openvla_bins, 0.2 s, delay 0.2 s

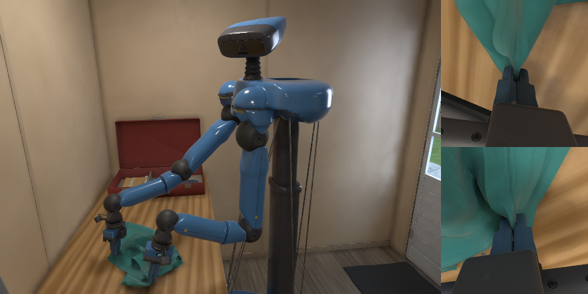R -442 441 1220, -5 96 26, -22 25 -94, 6. L -240 456 1020, -28 93 23, 95 23 21, 5. Base. Camera 785, -2 -96 -27

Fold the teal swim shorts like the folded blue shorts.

128 115 125 128 128 128 16 128 114 124 128 128 128 0 128 128 128
